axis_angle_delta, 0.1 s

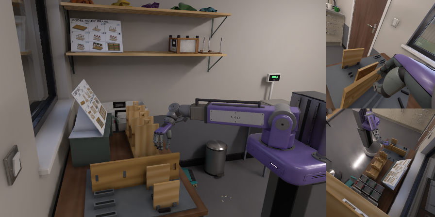R 559 -226 195, 5 33 -94, 88 44 20, 24, tips 15 28 122, 20 67 123, 4 67 122, -12 68 119, -28 70 108. Base. Camera 863 775 757, -27 -91 -31, -96 27 3

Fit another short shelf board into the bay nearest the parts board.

position: 1.1 1.6 0.3; rotation: -0.60 -0.18 0.78 10.0; gripper: 2.5; thumb: 0.0 0.0 0.0; index: 0.0 0.0 0.0; middle: 0.0 0.1 0.0; ring: 0.0 0.0 0.0; little: 0.0 -0.1 0.0
base: 0.0 0.0 0.0
